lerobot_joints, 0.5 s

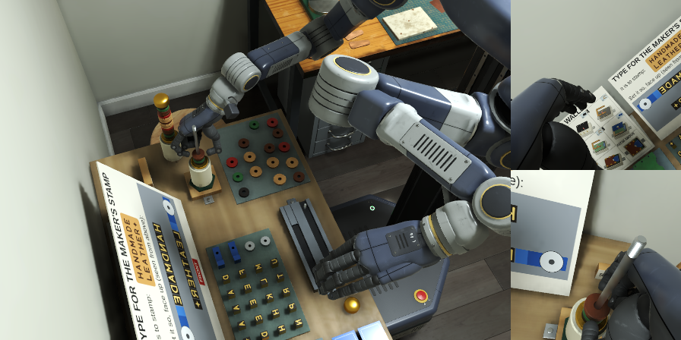R joints 53 31 -71 96 20 -64 47, 548 -162 956, 10 35 -93, 96 -27 0, 24, tips 16 20 106, 16 73 108, 6 44 71, -10 42 61, -21 39 55. L joints -23 104 67 120 -61 -115 -94, 420 320 1261, 25 -4 -97, -95 16 -26, 96, tips 15 12 123, 21 -106 124, 4 -106 125, -13 -107 122, -28 -104 102. Torso joints 691. Base. Camera 669 549 2022, -19 -50 -85, -94 35 0
{"right_j1.pos": 53.0, "right_j2.pos": 31.0, "right_j3.pos": -70.9, "right_j4.pos": 95.9, "right_j5.pos": 20.5, "right_j6.pos": -63.9, "right_j7.pos": 47.5, "right_grip.pos": 25, "right_thumb_x.pos": 16.4, "right_thumb_y.pos": 19.8, "right_thumb_z.pos": 106.4, "right_index_x.pos": 16.4, "right_index_y.pos": 73.2, "right_index_z.pos": 107.8, "right_middle_x.pos": 6.4, "right_middle_y.pos": 43.8, "right_middle_z.pos": 70.7, "right_ring_x.pos": -9.7, "right_ring_y.pos": 41.7, "right_ring_z.pos": 61.4, "right_little_x.pos": -21.3, "right_little_y.pos": 39.3, "right_little_z.pos": 55.3, "left_j1.pos": -23.1, "left_j2.pos": 104.5, "left_j3.pos": 66.8, "left_j4.pos": 120.2, "left_j5.pos": -61.3, "left_j6.pos": -114.9, "left_j7.pos": -94.4, "left_grip.pos": 100, "left_thumb_x.pos": 15.0, "left_thumb_y.pos": 12.0, "left_thumb_z.pos": 123.1, "left_index_x.pos": 21.1, "left_index_y.pos": -105.7, "left_index_z.pos": 124.2, "left_middle_x.pos": 4.0, "left_middle_y.pos": -106.2, "left_middle_z.pos": 125.3, "left_ring_x.pos": -12.5, "left_ring_y.pos": -106.9, "left_ring_z.pos": 121.5, "left_little_x.pos": -28.1, "left_little_y.pos": -104.4, "left_little_z.pos": 102.2, "t1.pos": 691.4, "forward.pos": 0.0, "left.pos": 0.0, "turn_left.pos": 0.0}

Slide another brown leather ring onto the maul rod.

{"right_j1.pos": 56.2, "right_j2.pos": 31.4, "right_j3.pos": -71.3, "right_j4.pos": 97.7, "right_j5.pos": 23.9, "right_j6.pos": -64.6, "right_j7.pos": 43.1, "right_grip.pos": 25, "right_thumb_x.pos": 16.3, "right_thumb_y.pos": 19.7, "right_thumb_z.pos": 106.4, "right_index_x.pos": 16.1, "right_index_y.pos": 73.3, "right_index_z.pos": 107.6, "right_middle_x.pos": 6.4, "right_middle_y.pos": 43.4, "right_middle_z.pos": 74.4, "right_ring_x.pos": -9.7, "right_ring_y.pos": 40.7, "right_ring_z.pos": 65.1, "right_little_x.pos": -21.6, "right_little_y.pos": 39.3, "right_little_z.pos": 58.9, "left_j1.pos": -23.1, "left_j2.pos": 104.5, "left_j3.pos": 66.7, "left_j4.pos": 120.2, "left_j5.pos": -61.3, "left_j6.pos": -114.9, "left_j7.pos": -94.4, "left_grip.pos": 100, "left_thumb_x.pos": 15.0, "left_thumb_y.pos": 12.0, "left_thumb_z.pos": 123.1, "left_index_x.pos": 21.1, "left_index_y.pos": -105.7, "left_index_z.pos": 124.2, "left_middle_x.pos": 4.0, "left_middle_y.pos": -106.2, "left_middle_z.pos": 125.3, "left_ring_x.pos": -12.5, "left_ring_y.pos": -106.9, "left_ring_z.pos": 121.5, "left_little_x.pos": -28.1, "left_little_y.pos": -104.4, "left_little_z.pos": 102.2, "t1.pos": 691.4, "forward.pos": -0.1, "left.pos": 0.0, "turn_left.pos": 0.0}
